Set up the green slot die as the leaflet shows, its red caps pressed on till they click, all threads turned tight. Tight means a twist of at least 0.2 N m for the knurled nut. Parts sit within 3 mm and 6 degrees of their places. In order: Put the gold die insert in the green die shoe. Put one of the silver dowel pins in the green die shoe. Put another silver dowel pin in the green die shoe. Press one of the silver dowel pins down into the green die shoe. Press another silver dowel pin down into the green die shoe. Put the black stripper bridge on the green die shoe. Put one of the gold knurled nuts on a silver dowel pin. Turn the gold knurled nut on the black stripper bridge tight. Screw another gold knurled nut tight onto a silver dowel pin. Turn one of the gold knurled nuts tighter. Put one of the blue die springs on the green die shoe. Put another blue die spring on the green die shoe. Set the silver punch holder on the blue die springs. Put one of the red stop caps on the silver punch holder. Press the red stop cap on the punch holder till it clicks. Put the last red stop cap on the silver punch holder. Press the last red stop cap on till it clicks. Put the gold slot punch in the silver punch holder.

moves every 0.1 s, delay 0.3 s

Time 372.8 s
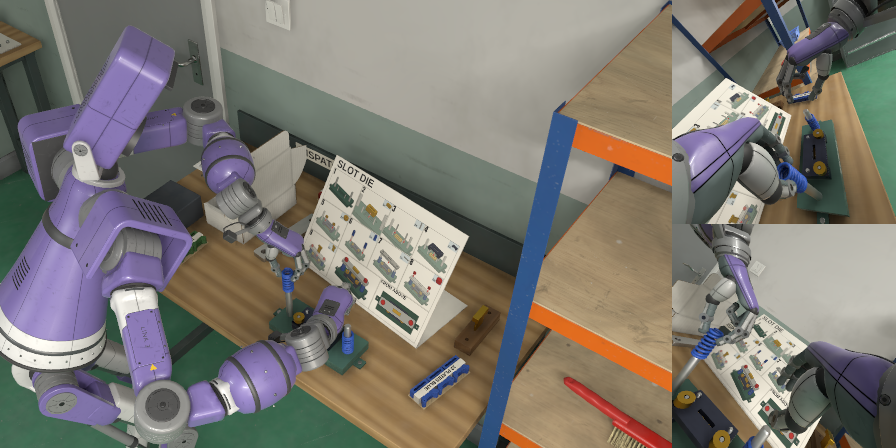C542 R492811519523583551529444578036t515521625i524572626m506572625r490540566e415782434 L462812548499600499401500515020t515470624i524436626m506435625r490457556e411759623

L500520500
L500519500
L500520500
L500520500
L500521500
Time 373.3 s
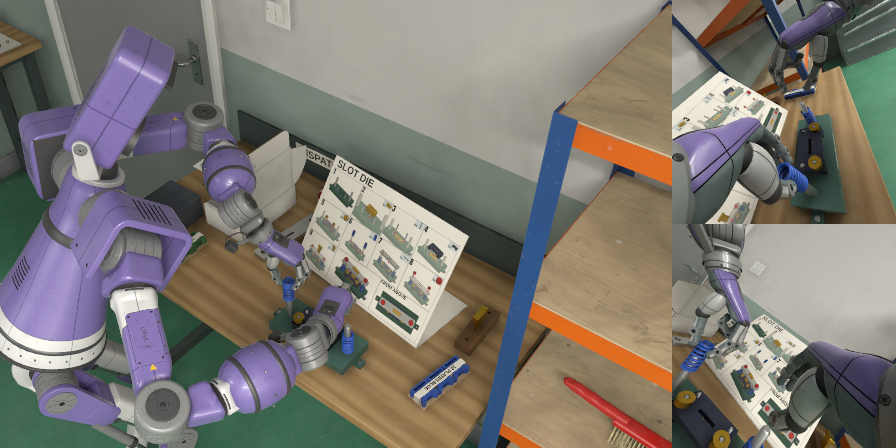C542 R492811519523583551529444578036t515521625i524572626m506572625r490540566e415782434 L463821548499600499401499515020t515470624i524436626m506435625r490457556e411763623

L500519500e499508498
L500517500
L500513501
hold
hold
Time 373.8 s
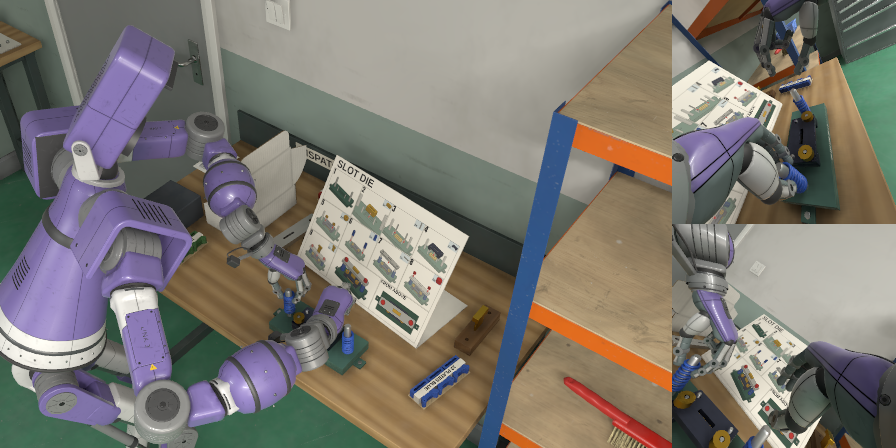C542 R492811519523583551529444578036t515521625i524572626m506572625r490540566e415782434 L463832548499600499401500515020t515470624i524436626m506435625r490457556e410769622

hold
Rt500498500i500502500m500502500 L500501500t501490497i498506498m501504498
Rt500492500i500507500m500508500 Lt500497499i499502499m500501499
Rt500487500i500513500m500513500 Lt500501500i500499500m500499500
Rm500511500 L500500500t500501500i501499500m499499500
Rt500493500 Lt500502500i500498500m500498500
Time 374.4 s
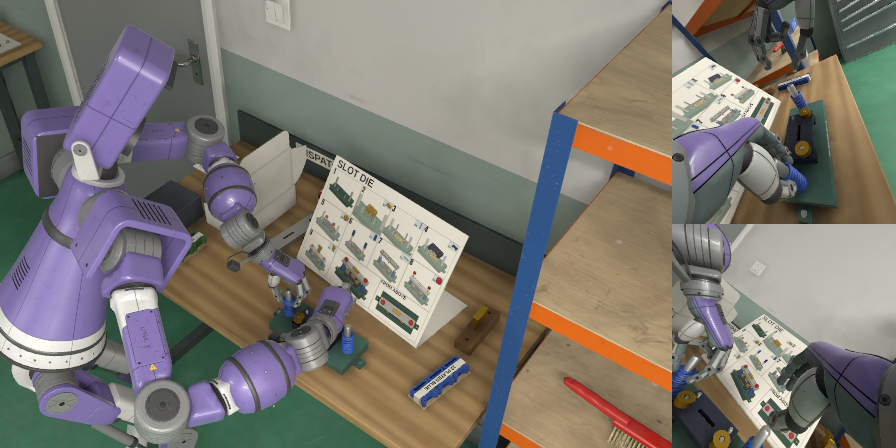C542 R492811519523583551529444578038t515521625i524574626m506573625r490540566e415782434 L462834548500600499401500515020t515471624i524436625m506435625r490457556e410771621

L500497500t500502500i500497500m500497500
L500488500t500506500i500494500m500494500r500501502
R499500501 L500477501i500494500r500501505
R494502509498497499500 L498465506499500501500r500503506
R489503520496494499500 L495458512m501499501r500502507e496473517
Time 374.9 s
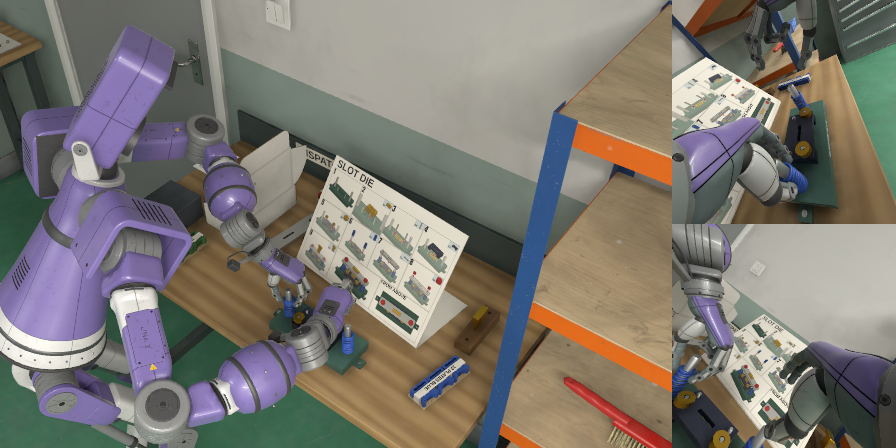C542 R492811519523583551529444578063t515508625i524586626m506586625r490540566e415782434 L462833548499600499401500515026t515474624i524433625m506432625r490457556e410771621

R484504533495491498500 L490459523498500501500r500501505e489472526
R480505540494489498500 L487464531497500502500e480478534
R482504534495490498500 L489473528497500502500r500500502e480485529
R487503525496493499500 L492481520498500501500e485489519
R490503519497494499500e521480506 L493486514499501501500e488492514
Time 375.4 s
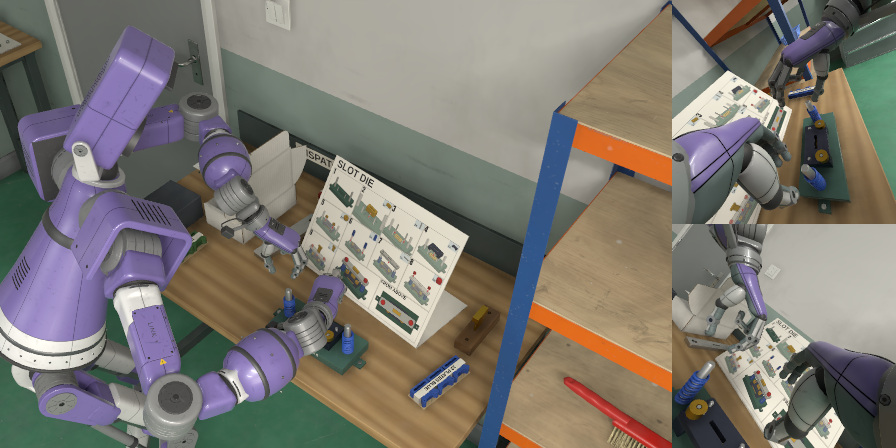C542 R486813529520585548519449584063t515508625i524586626m506586625r490540566e421778435 L459813555499600497401499515036t515479624i524428625m506428626r490460564e408760629

R490503518498494499500e521479508 L494486514499501501500e488492513
R490503519498494499500e520484509 L494486515498500501500e487492514
R491502518497495499500e514498509 L494486515498500501500
R490503518497495499500 L494486514
R490503518497495499500 L495486514499500501500
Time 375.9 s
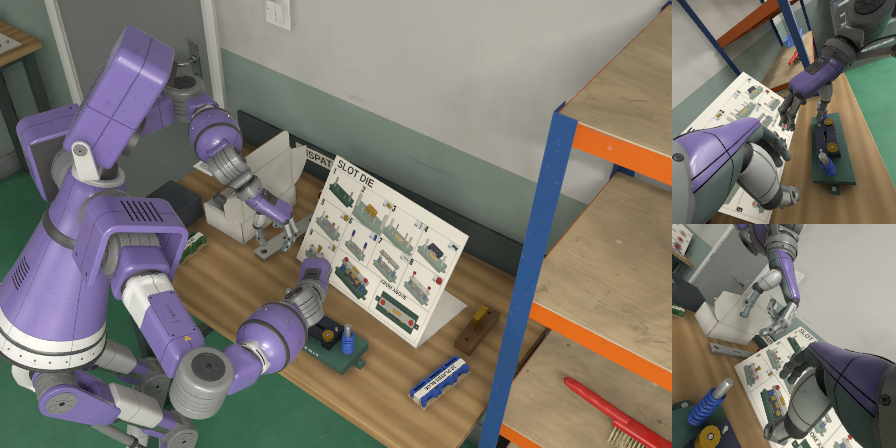C542 R479815542515588544506454589063t515508625i524586626m506586625r490540566e434766438 L455803565497600493401498516036t515479624i524428625m507428626r490460566e399754640

R490503518497495499500 L495487514498500501500
R490502520497494499500 L494486515498500501500
R485504529496491498500 L490479523498500501500
R479506540494488497500 L486470532497500502500
R475507548492486497500 L484467539496500502500
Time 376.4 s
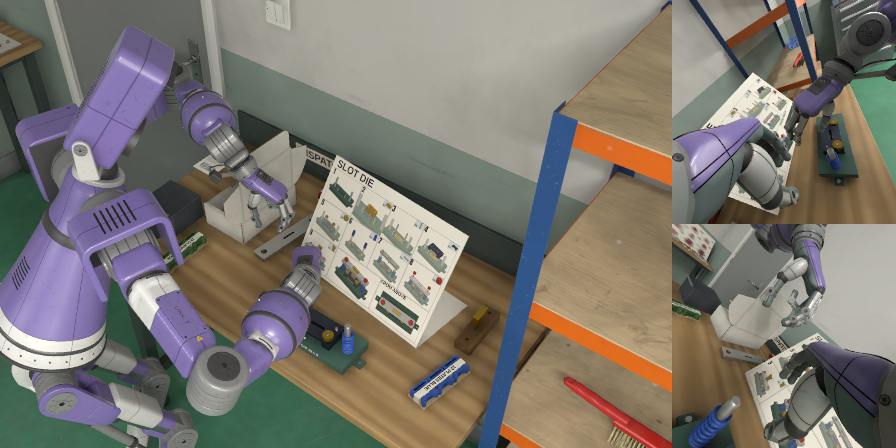C542 R474817552513590540496460591063t515508625i524586626m506586625r490540566e440771444 L452796573495599490401497516036t515479624i524428625m507428626r490460566e392750647

R476507549492486497500 L483469541496501502500
R478509549492486497500 L482473542496501502500e457493518
R481512548492486497500 L482477544496500502500e458494514
R484515550492485497500 L481481547497500502500
R488517550492485497500 L480487548497501502500
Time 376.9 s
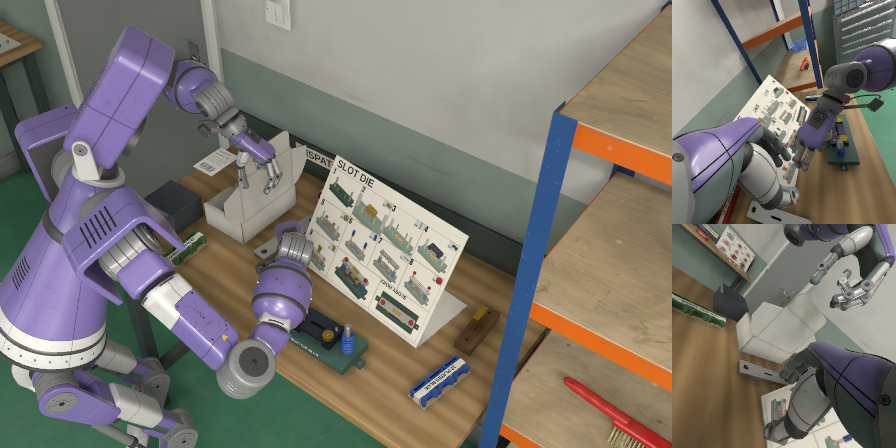C542 R462820575509595531473472592063t515508625i524586626m506586625r490540566e448792465 L443780592493598484402495517036t515479624i524428625m507428626r490460566e374746657

R493520550492485497500 L479493549497501502500
R497523548493485497500 L479498549497500502500
R501525547493485496500 L479503549498500501500
R504526544493486496500 L479508549498500501500
R506522535494490497500 L480514548497500502500e470506499
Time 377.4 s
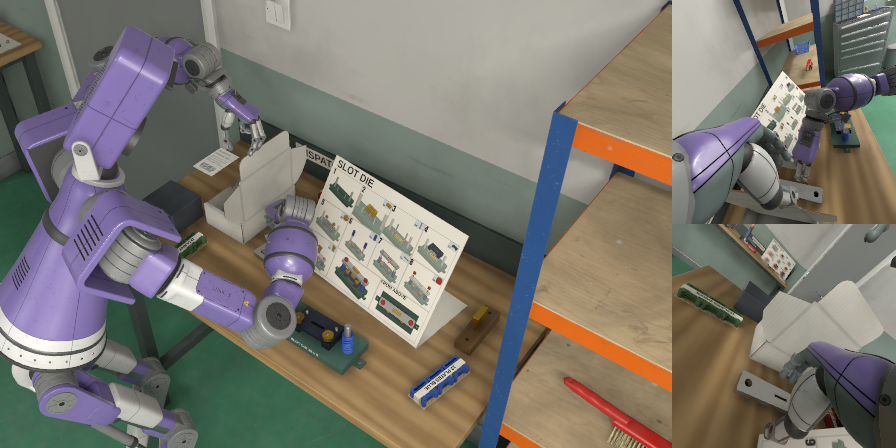C542 R455830601507598518446489583063t515508625i524586626m506586625r490540566e456799500 L432772617490597477402494518036t515479624i524428625m507428626r490460566e351746663

R506517525496493498500e496488537 L480521546497501502500e474506498
R504510512498496499500e499490519 L483529540497501502500e479508498
R502503504 L486537534497500502500
L490543524498500501500
L493547517498500501500
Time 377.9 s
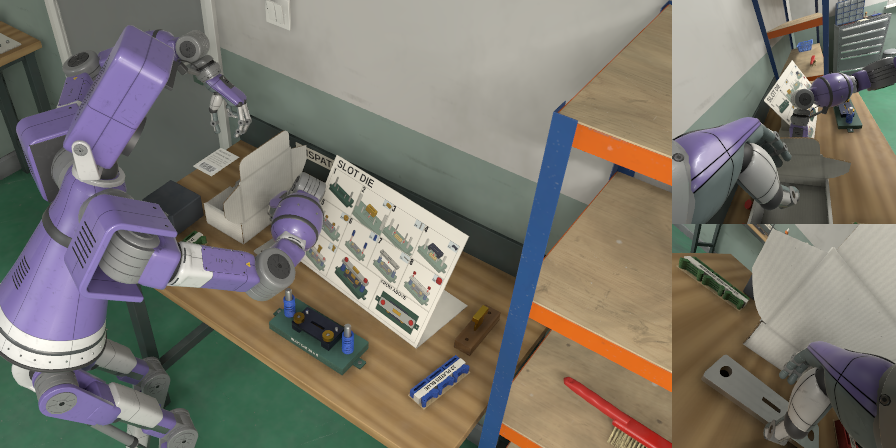C542 R457842620509599509429500571063t515508625i524586626m506586625r490540566e454794529 L421780643487595472402492519036t515479624i524428625m507428626r490460566e333751663

L497538509498500501500
L499530503499500501500
L500517500
hold
hold
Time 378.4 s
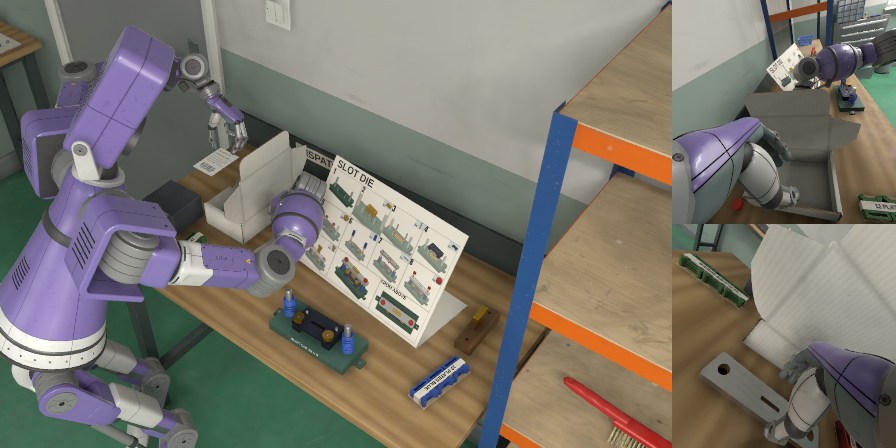C542 R458842621509599509429500571063t515508625i524586626m506586625r490540566e454793531 L416802653485593467402491520036t515479624i524428625m507428626r490460566e328756663

hold
R500505500t500501500m500498500
R500509499t500504500i500497500m500495500
R499512500t500505500m500495500
R499514500m500495500
R499514500t500504500i500497500m500495500
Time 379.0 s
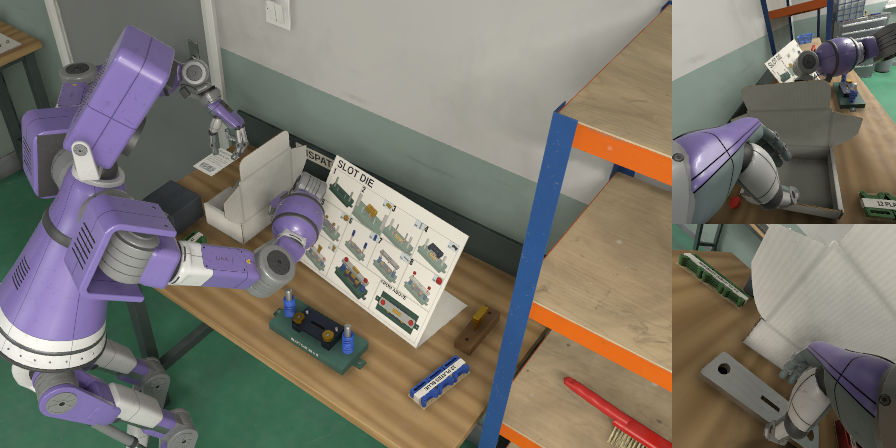C542 R458843620509599509429500571063t515508625i524586626m506585625r490540566e454794531 L416804653485593467402491520036t515479624i524428625m507428626r490460566e328758663

R500510500t500504500i500496500m500495500
R501505500t500504500i500496500m500495500
Rt500504500i500495500m500495500
Rt500504500i500494500m500495500
Rt500499500m500495500
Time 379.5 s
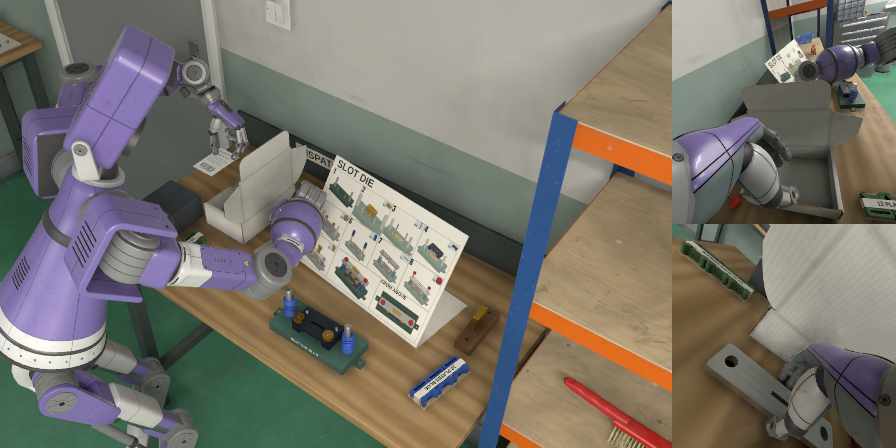C542 R457849620509599509429500571050t515514625i524581626m506577625r490540566e452796532 L416804653485593467402491520036t515479624i524428625m507428626r490460566e328758663

Ri500494500m500499500
R500502499i500493499
Ri500493499
Ri500493500
Rt500502500i500499500m500499500
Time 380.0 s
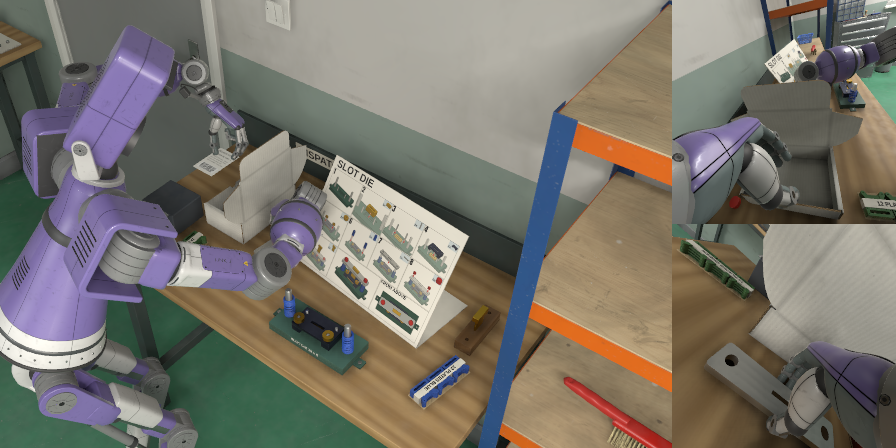C542 R457849621509599509429500571044t515515625i524576626m506572626r490540566e452796532 L416804653485593467402491520036t515479624i524428625m507428626r490460566e328758663

Rt501515498i499493499m500493498r500500499
Rt502529493i498487496m499486495r500500497
Rt503537489i498482495m499482493
Rt503535489r500500497
Rt503536489i498480494m499481493r500500497
hold
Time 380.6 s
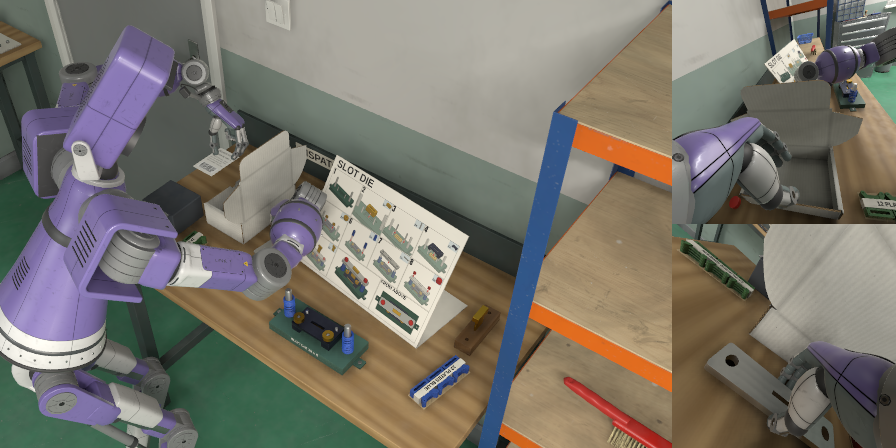C542 R457850620509599509429500571039t515518624i524571625m506571625r490540564e451796531 L416804653485593467402491520036t515479624i524428625m507428626r490460566e328758662

Rr500500497
hold
Rr500501497
hold
R501499500
R500490499r500501498
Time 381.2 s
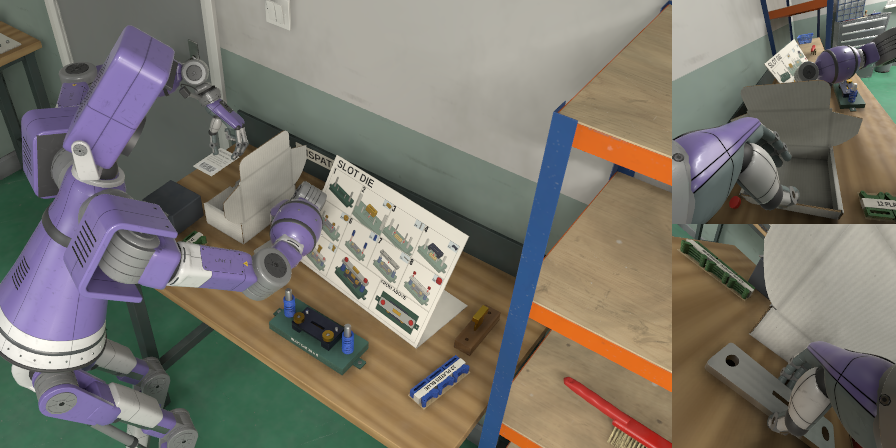C542 R457850620509599509429500571038t515518624i524571625m505571625r490540559e451796531 L416804653485593467402491520036t515479624i524428625m507428626r490460566e328758663

R499478498
R494463494501502500500
R486453488501506500500
R479458481500511500500
R475466476500516500500
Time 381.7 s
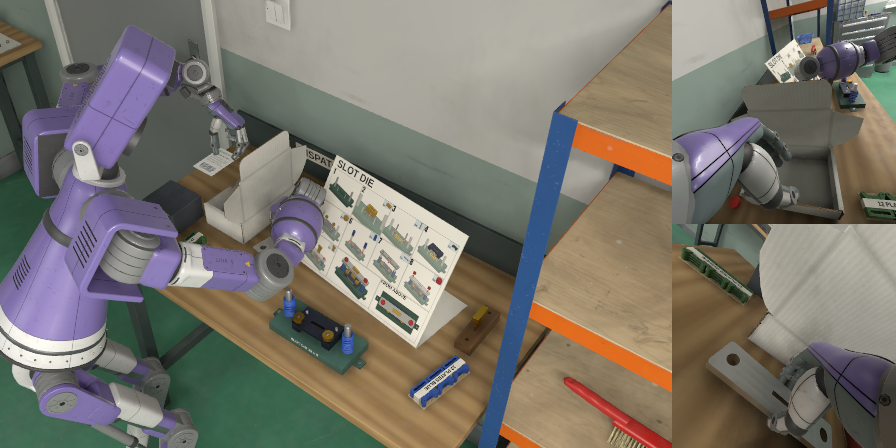C542 R457844620509599509430500571038t515518625i524570625m505570625r490542556e453795530 L417804653485593467402491520036t515479624i524428625m507428626r490460566e328758663

R473474473500518501500
R474476471500518501500
R479481470500518501500
R486483469500518500500e502500472
R494485466500519500500e502499470
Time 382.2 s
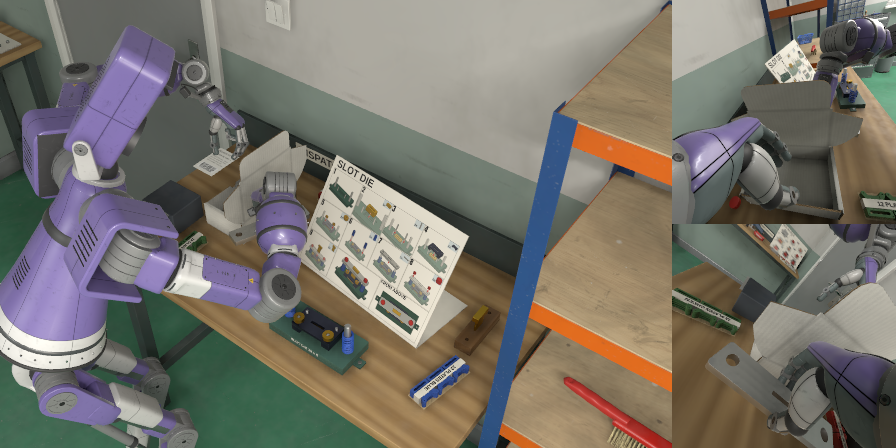C542 R445826607512599506451500587038t515518625i524570625m505570625r490542556e457795515 L416804653485593467402491520036t515479624i524428625m507428626r490460566e328758662

R502487464500518500500e501498468
R510489462499518501500e500496463
R517490459499518501500t501537488i498481495m500482493r500501500e498491459
R523492458499518500500e497488455
R527494458500518500500e495485454
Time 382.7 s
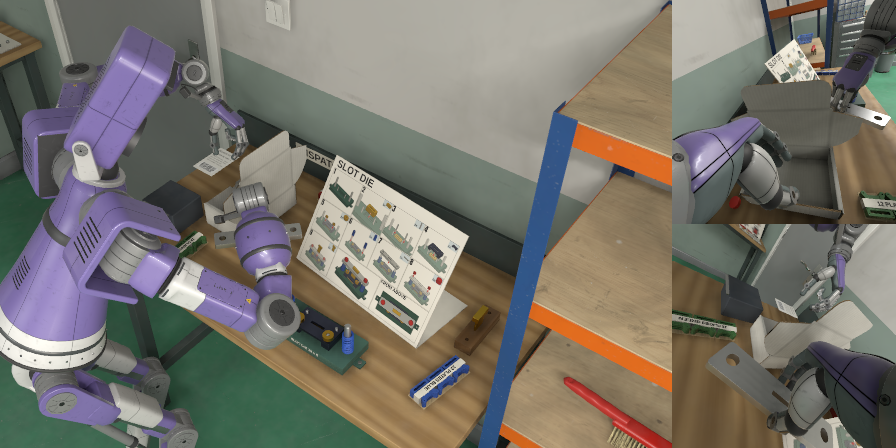C542 R442819589513599503483499599038t516518625i524570625m505570625r490542556e458796498 L416804653485593467402491520036t515479624i524428625m507428626r490460566e328758663

R530495458500518500500e493482454
R529495460499517500500e492479458
R531495460499518500500e489476460
R530495461499518500500e488474462
R531495460499518499500e488470465
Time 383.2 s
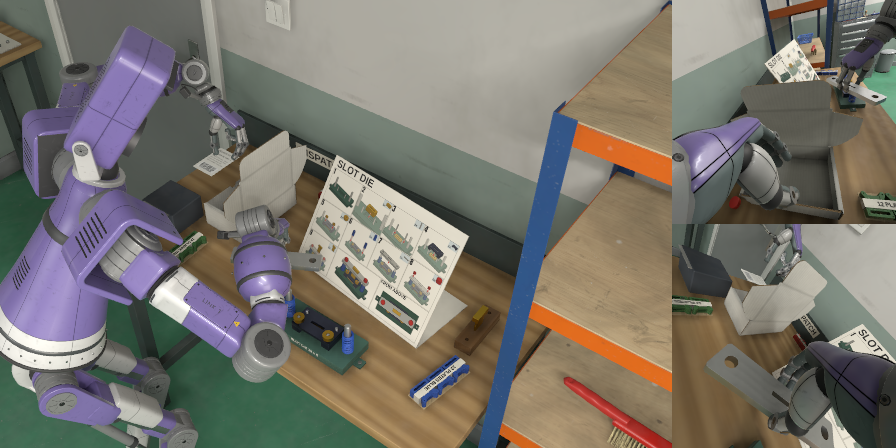C542 R456817565512599498518499598038t514518625i524570626m506571626r490543556e455789473 L416804653485593467402491520036t515479624i524428625m507428626r490460566e328758663

R530496460500519499500
R530496461500518500500
R526497466499516500500
R518503477499511499500
R509510488499505500500
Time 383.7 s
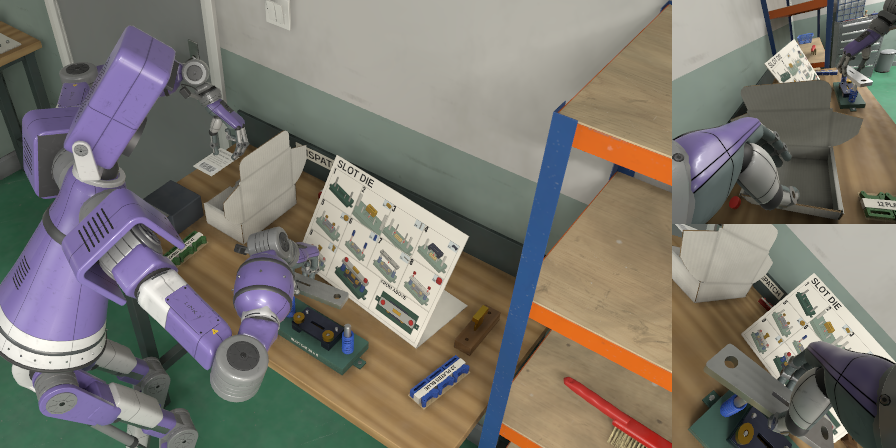C542 R473816543511599494551500586038t514518625i524570626m506571626r490543556e448774452 L416804653485593467402491520036t515479624i524428625m507428626r490460566e328758663

R502507496500502500500
Rt504537488
hold
hold
hold
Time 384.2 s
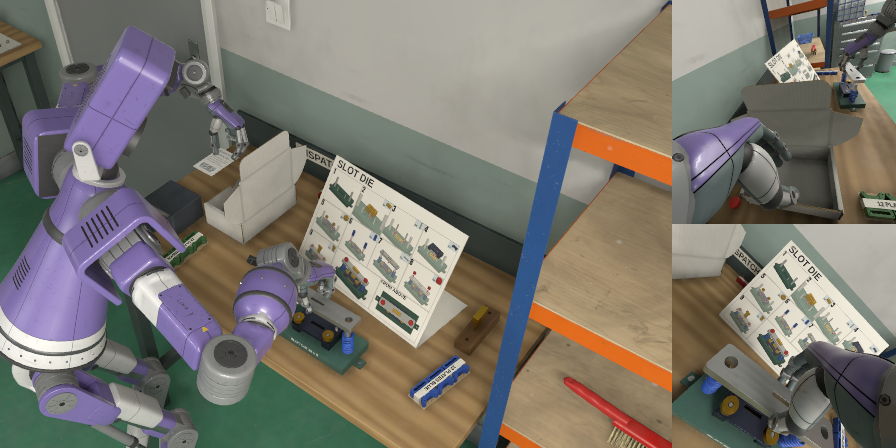C542 R480820534510599492563500578038t514518625i524570626m506571626r490543556e444766446 L417804653485593467402491520036t515479624i524428625m507428626r490460566e328758663

hold
R500499501
R500500503500501500500
R499500502
R499498501
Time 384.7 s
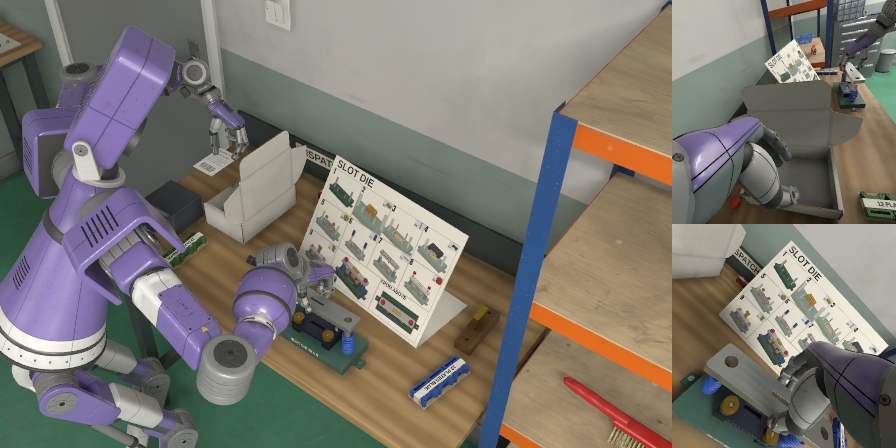C542 R480820534510599492562500578038t514518625i524570626m506571626r490543556e444766446 L416804653485593467402491520036t515479624i524428625m507428626r490460566e328758663

hold
hold
R500498500499500499500
R499499500
R499500500
